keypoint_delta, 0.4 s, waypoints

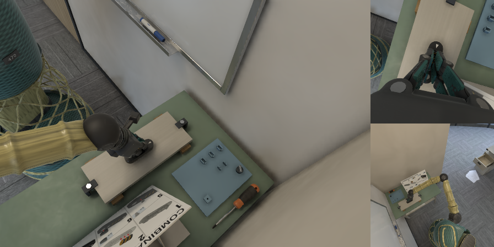R -80 730 317, 28 92 26, 68 -1 -73, 8. Base. Camera 1595, 8 87 49, 100 -10 0

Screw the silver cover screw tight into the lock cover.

R495503506523500481507501480 B500500500
